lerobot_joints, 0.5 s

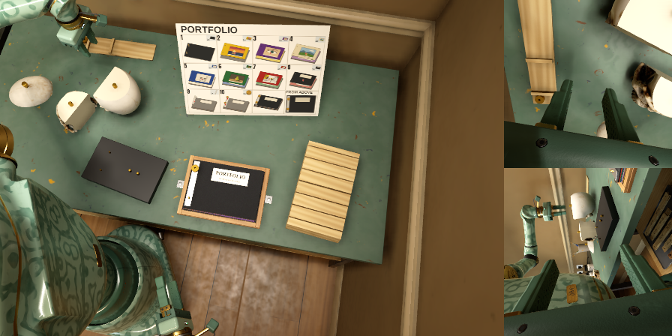R joints 43 69 -85 117 -24 41 121, 293 -122 918, 1 99 -17, 16 -17 -97, 73. L joints 110 110 -112 103 -127 99 -74, 265 601 944, 0 0 -100, -61 -79 0, 36. Torso joints 345. Base. Camera 491 -223 2019, 9 28 -96, 94 -33 0
{"right_j1.pos": 42.8, "right_j2.pos": 68.5, "right_j3.pos": -85.4, "right_j4.pos": 116.5, "right_j5.pos": -23.6, "right_j6.pos": 40.6, "right_j7.pos": 120.9, "right_grip.pos": 67, "left_j1.pos": 110.3, "left_j2.pos": 109.9, "left_j3.pos": -112.1, "left_j4.pos": 102.8, "left_j5.pos": -126.8, "left_j6.pos": 99.0, "left_j7.pos": -73.9, "left_grip.pos": 33, "t1.pos": 345.1, "forward.pos": 0.0, "left.pos": 0.0, "turn_left.pos": 0.0}

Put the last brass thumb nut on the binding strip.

{"right_j1.pos": 42.5, "right_j2.pos": 68.1, "right_j3.pos": -85.4, "right_j4.pos": 115.8, "right_j5.pos": -23.6, "right_j6.pos": 40.9, "right_j7.pos": 120.5, "right_grip.pos": 67, "left_j1.pos": 116.4, "left_j2.pos": 107.5, "left_j3.pos": -128.7, "left_j4.pos": 77.0, "left_j5.pos": -115.9, "left_j6.pos": 82.8, "left_j7.pos": -82.9, "left_grip.pos": 33, "t1.pos": 348.0, "forward.pos": 0.0, "left.pos": 0.0, "turn_left.pos": 0.0}
